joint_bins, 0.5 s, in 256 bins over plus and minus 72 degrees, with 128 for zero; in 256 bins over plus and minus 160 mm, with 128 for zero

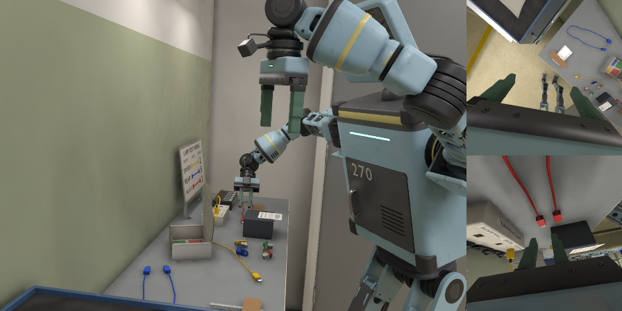R joints 83 101 -110 84 -27 58 62, 265 -573 71, 29 60 -75, -90 44 0, 28. L joints 131 29 -84 65 -77 116 -140, 537 234 486, 0 0 -100, 0 -100 0, 110. Torso joints 481. Base. Camera 876 907 542, -34 -93 -16, -94 34 5

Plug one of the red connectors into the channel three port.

123 114 119 118 141 123 110 64 128 128 128 128 128 128 128 255 128 128 128 128
